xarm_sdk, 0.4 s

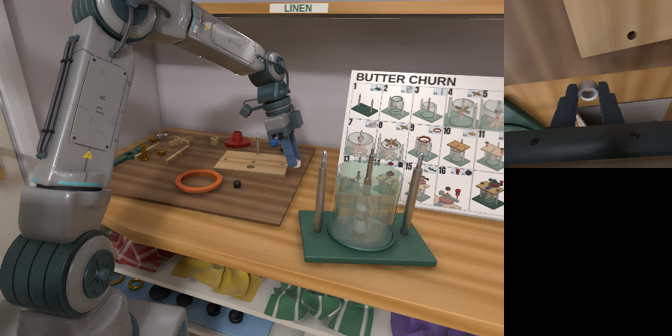R 514 -290 63, -5 -33 -94, 98 -18 1, 24. Base. Camera -259 -333 390, 89 17 -42, 19 -98 0
arm.set_servo_cartesian([513.9, -289.8, 62.9, 179.5, 19.5, 79.4])
arm.set_gripper_position(185)
base.move(0.0, 0.0, 0.0)

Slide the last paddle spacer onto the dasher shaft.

arm.set_servo_cartesian([438.7, -272.9, 96.2, 180.0, 19.2, 61.3])
arm.set_gripper_position(0)
base.move(0.1, 0.0, 0.0)
